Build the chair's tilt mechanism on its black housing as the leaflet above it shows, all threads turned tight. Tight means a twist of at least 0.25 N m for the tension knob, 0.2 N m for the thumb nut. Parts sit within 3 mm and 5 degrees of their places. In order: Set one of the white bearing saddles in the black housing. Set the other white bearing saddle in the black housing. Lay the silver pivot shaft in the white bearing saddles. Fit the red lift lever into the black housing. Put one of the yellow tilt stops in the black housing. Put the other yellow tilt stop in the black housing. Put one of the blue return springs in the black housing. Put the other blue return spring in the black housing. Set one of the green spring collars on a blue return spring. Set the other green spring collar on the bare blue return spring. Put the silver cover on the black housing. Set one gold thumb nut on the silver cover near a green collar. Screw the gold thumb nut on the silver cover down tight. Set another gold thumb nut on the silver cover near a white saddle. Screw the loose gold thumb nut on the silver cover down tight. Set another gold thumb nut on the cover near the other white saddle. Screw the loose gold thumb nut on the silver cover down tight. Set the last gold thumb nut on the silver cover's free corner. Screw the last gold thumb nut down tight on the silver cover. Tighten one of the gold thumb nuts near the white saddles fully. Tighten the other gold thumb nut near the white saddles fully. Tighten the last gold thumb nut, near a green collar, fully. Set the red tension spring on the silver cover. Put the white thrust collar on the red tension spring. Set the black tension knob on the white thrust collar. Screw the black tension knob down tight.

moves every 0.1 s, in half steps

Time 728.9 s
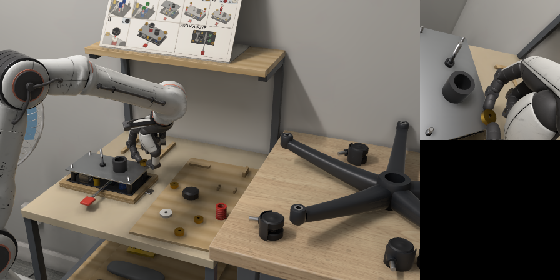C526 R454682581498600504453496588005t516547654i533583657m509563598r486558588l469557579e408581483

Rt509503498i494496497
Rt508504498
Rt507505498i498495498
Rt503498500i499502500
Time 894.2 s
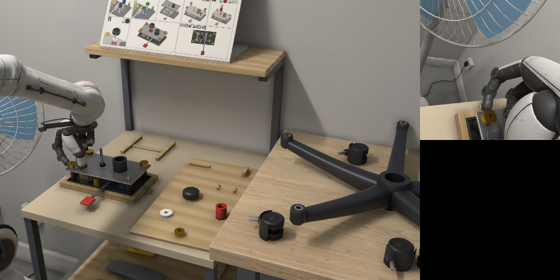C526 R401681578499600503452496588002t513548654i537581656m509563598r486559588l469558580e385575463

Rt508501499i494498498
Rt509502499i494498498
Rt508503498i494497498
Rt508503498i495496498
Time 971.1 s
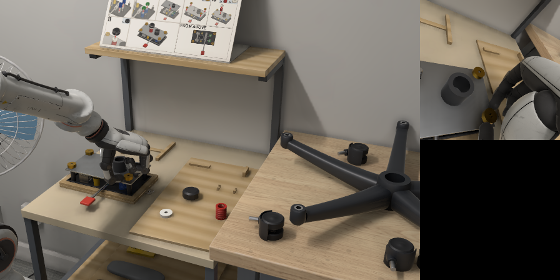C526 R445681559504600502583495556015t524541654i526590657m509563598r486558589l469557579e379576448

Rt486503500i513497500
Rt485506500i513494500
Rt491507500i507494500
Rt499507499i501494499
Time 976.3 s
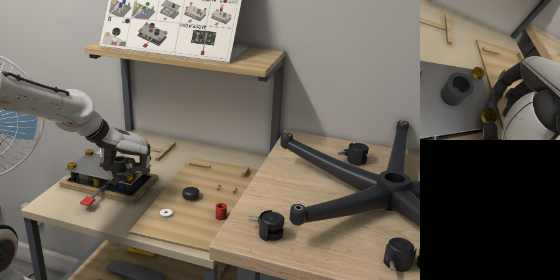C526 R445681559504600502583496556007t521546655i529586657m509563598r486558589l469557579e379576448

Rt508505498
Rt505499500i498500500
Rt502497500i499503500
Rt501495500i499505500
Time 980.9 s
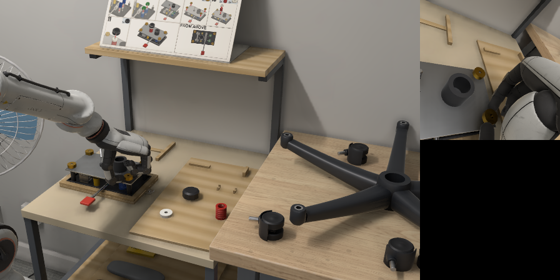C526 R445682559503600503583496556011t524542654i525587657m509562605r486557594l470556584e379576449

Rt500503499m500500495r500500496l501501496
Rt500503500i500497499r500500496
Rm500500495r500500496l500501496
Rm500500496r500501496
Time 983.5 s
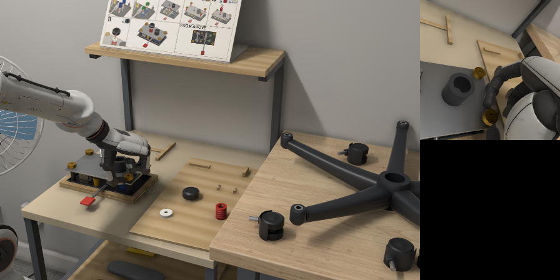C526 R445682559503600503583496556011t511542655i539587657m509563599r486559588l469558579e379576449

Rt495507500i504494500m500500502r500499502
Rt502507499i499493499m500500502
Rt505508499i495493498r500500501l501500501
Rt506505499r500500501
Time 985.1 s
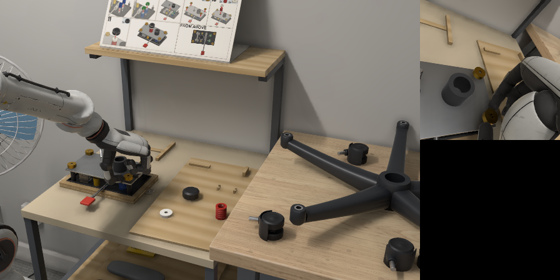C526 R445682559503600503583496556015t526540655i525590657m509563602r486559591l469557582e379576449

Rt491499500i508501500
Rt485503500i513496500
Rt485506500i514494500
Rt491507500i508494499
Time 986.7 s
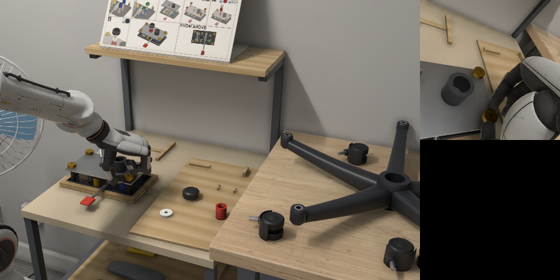C526 R446682559503600503583496556009t524544655i526585657m509563602r486559591l469557582e379576449

Rt503497500i499503500
Rt502495500i499506500
Rt500495500
Rt494497500i505503500
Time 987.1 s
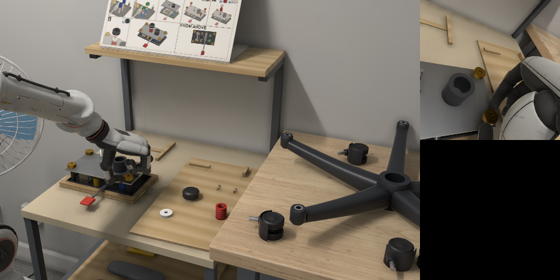C526 R445682559503600503583496556016t525540654i525590657m509563602r486559591l469557582e379576449

Rt487501500i511498500
Rt484505500i514495500
Rt488507500i510493500
Rt496507500i504494500
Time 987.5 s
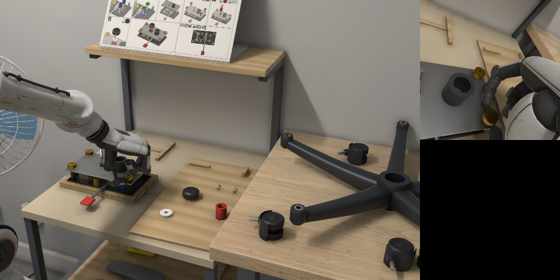C526 R445682559503600503583496556008t508545655i541585657m509563602r486559591l469557582e379576449

Rt502508499i498493498
Rt505508499i495493498
Rt505505499
Rt505503499i497497499
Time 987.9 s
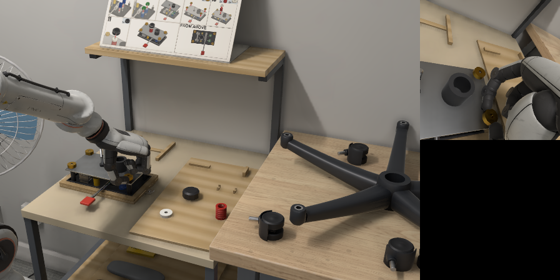C526 R445682559503600503583496556001t511550655i538580657m509563602r486559591l469557582e379576449

Rt506502499i496498499
Rt507501498i495498498
Rt509501498i495498498
Rt510502498i494498498
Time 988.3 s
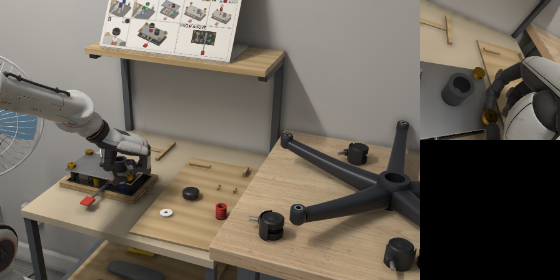C526 R446682559503600503583496556006t516546654i532583657m509563603r486559591l469557582e379576449

Rt510503498i494497498
Rt509504498i495497498
Rt507505498i497496498
Rt504499500i498502500
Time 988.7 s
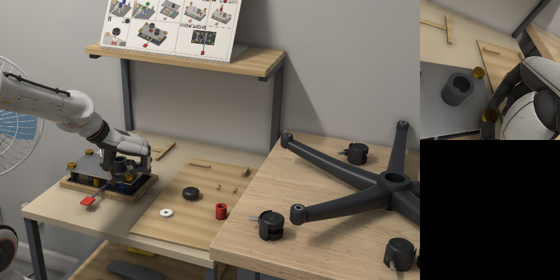C526 R446682559503600503583496556009t525544654i525585657m509563602r486559591l469557582e379576449

Rt502496500i499505500
Rt501495500i499505500
Rt496496500i503503500
Rt489499500i509500500
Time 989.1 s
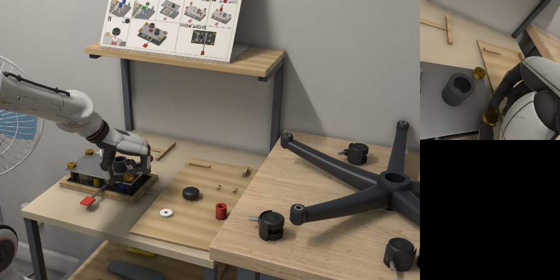C526 R445682559503600503583496556016t523539654i527590657m509563603r486559591l469557582e379576449

Rt485504500i514496500
Rt486506500i513494500
Rt493507500i507494500
Rt500507500i500493499
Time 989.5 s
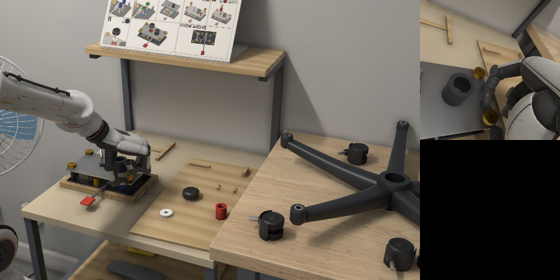C526 R445682559503600503583496556006t508546655i542584657m509563603r486559591l469557582e379576449

Rt505508499i496492498
Rt506506499i495494498
hold
Rt505502499i496498499
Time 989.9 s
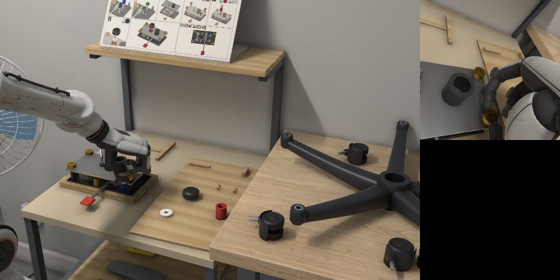C526 R445682559503600503583496556001t511550655i538580657m509563603r486559591l469557582e379576449

Rt506502498i495498498
Rt508501498i494499498
Rt510502498i494498498
Rt510502498i494498498
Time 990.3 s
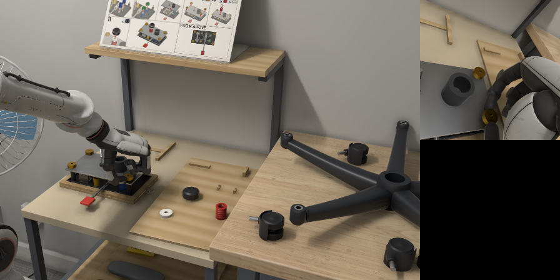C526 R445682559503600503583496556007t518545655i531584657m509563603r486559591l469557582e379576449

Rt509504498i494497498
Rt508505498
Rt505499500i498501500
Rt503497500i499503500
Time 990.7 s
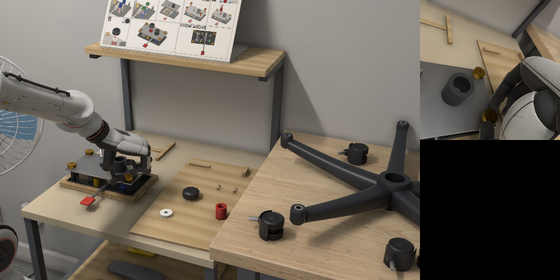C526 R445682559503600503583496556010t526543655i525586657m509563603r486559591l469557582e379576449

Rt501495500i499505500
Rt498496500i500504500
Rt492498500i506502500
Rt486502500i513498500
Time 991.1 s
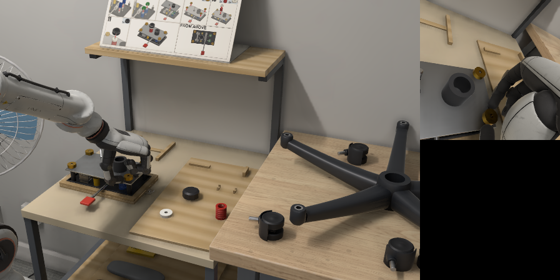C526 R445682559503600503583496556016t520539655i529591657m509563603r486559591l469557582e379576449

Rt485506500i515494500
Rt490507500i510493500
Rt497507500i502493499
Rt503508499i496493498
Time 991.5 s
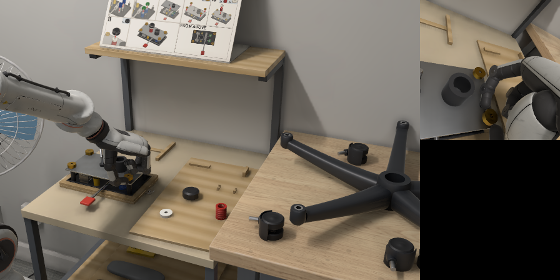C526 R445682559503600503583496556004t509548655i541582657m509563603r486559591l469557582e379576449

Rt505508499i495493498
Rt505504499
Rt505503499i497497499
Rt506502498i495498498
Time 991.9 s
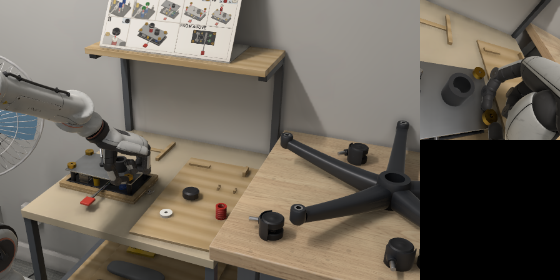C526 R445682559503600503583496556001t511549655i537581657m509563603r486559591l469557582e379576449

Rt508501498i495499498
Rt509501498i494499498
Rt510502498i494498498
Rt510503498i494497498
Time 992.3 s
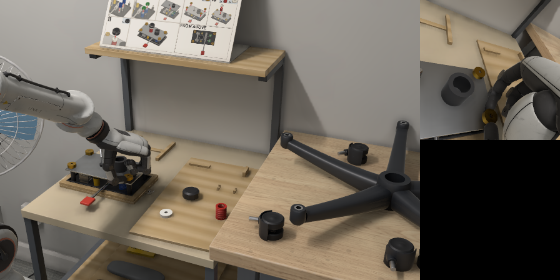C526 R445682559503600503583496556008t519545654i530585657m509563603r486559591l469557582e379576449

Rt509504498i495496498
Rt507505498
Rt503498500i498502500
Rt502495500i499505500
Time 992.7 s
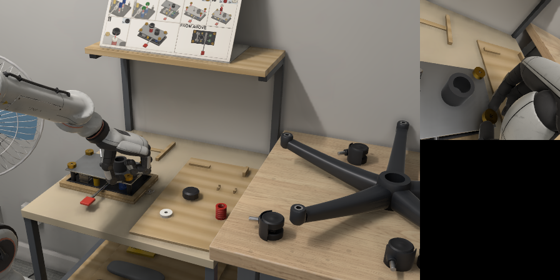C526 R445682559503600503583496556011t526543654i525587657m509563603r486559591l469557582e379576449

Rt500495500i499505500
Rt495497500i504503500
Rt488501500i511499500
Rt484505500i514496500
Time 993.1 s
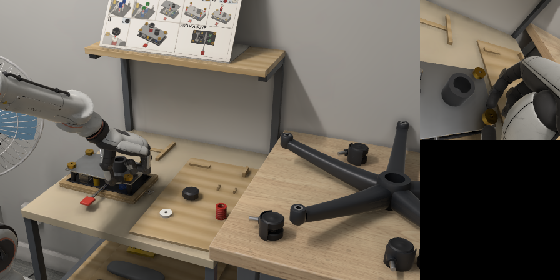C526 R445682559503600503583496556015t517540654i533590657m509563603r486559591l469557582e379576449

Rt487506500i512494500
Rt494507500i505494499
Rt502507500i499493499
Rt505508499i495492498
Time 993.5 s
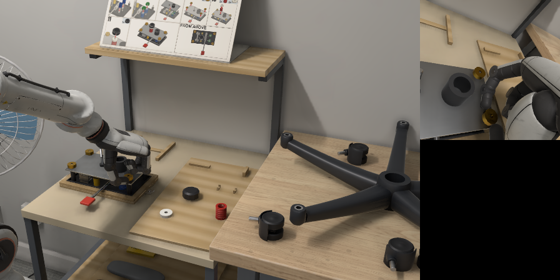C526 R445682559503600503583496556002t510549654i540581656m509563603r486559591l469557582e379576449

Rt506505499
Ri497497499
Rt505502499i496498499
Rt507502498i495498498
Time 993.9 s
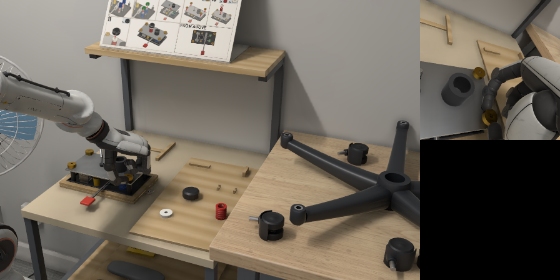C526 R445682559503600503583496556003t512549655i536581657m509563603r486559591l469557582e379576449

Rt508501498i494499498
Rt510502498i494498498
Rt510503498i494497498
Rt509504498i494497498
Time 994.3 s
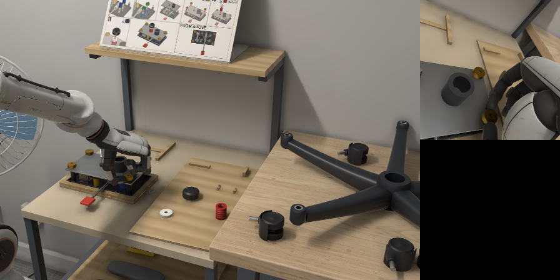C526 R445682559503600503583496556008t521545655i528585657m509563603r486559591l469557582e379576449

Rt508505498
Rt504499500i498501500
Rt502496500i499504500
Rt501495500i499505500
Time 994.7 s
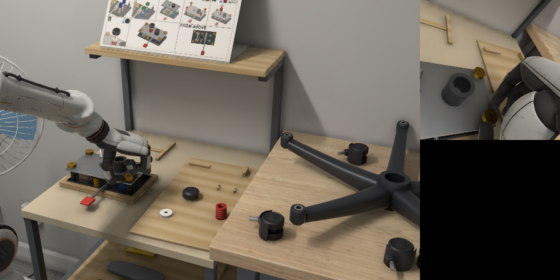C526 R445682559503600503583496556013t526542655i525588657m509563603r486559591l469557582e379576449

Rt498496500i502504500
Rt491499500i508501500
Rt485503500i513497500
Rt485506500i514494500
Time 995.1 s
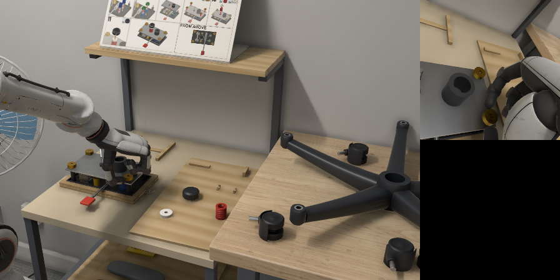C526 R445682559503600503583496556014t513541655i536589657m509563603r486559591l469557582e379576449

Rt491507500i508493500
Rt499507500i501493499
Rt504508499i496493498
Rt505508499i495493498
